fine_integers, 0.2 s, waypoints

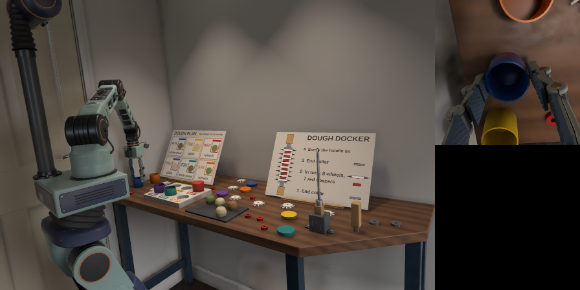R 417 499 50, 0 0 -100, 34 -94 0, 57. Base. Camera -298 -1020 472, 65 74 -17, 74 -66 -8
41691,49901,4971,-30936,-5444,-60,5713,0,0,0

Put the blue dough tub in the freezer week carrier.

41692,49898,4846,-30904,-5437,-116,4907,6,-16,0
